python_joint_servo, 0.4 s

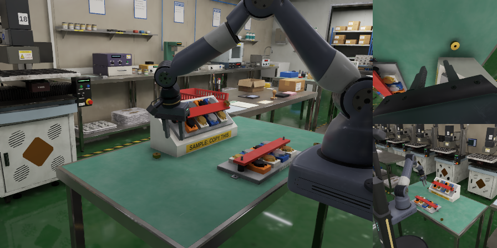R joints -29 53 70 -18 61 -72, 551 208 101, 9 -26 -96, 93 36 -1, 45. Torso joints 527. Base. Camera -129 871 404, 66 -70 -27, -72 -69 3
arm.servo_j([-0.513, 0.927, 1.218, -0.314, 1.067, -1.262])
arm.gripper.move(0.045)
torso.move(0.527)
base.move(0.000, 0.000, 0.000)

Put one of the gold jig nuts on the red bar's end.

arm.servo_j([-0.514, 1.131, 0.912, -0.378, 1.146, -1.348])
